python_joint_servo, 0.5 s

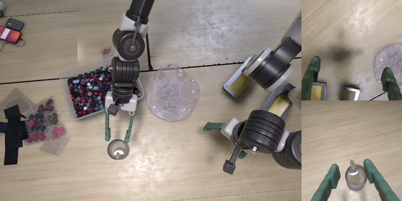R joints 45 34 -32 68 -12 2 19, 606 -346 251, 68 36 -65, 55 -83 11, 50. L joints 49 -5 -51 79 -29 -87 80, 387 -59 297, -1 0 -100, 0 -100 0, 124. Torso joints 140. Camera 583 -208 1021, -19 -17 -97, -64 77 -1
right.servo_j([0.778, 0.597, -0.566, 1.180, -0.201, 0.036, 0.333])
right.gripper.move(0.050)
left.servo_j([0.864, -0.088, -0.894, 1.387, -0.502, -1.517, 1.398])
left.gripper.move(0.124)
torso.move(0.140)

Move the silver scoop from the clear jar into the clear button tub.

right.servo_j([0.750, 0.600, -0.493, 1.257, -0.225, 0.003, 0.304])
left.servo_j([0.865, -0.073, -0.925, 1.456, -0.388, -1.553, 1.314])
torso.move(0.090)
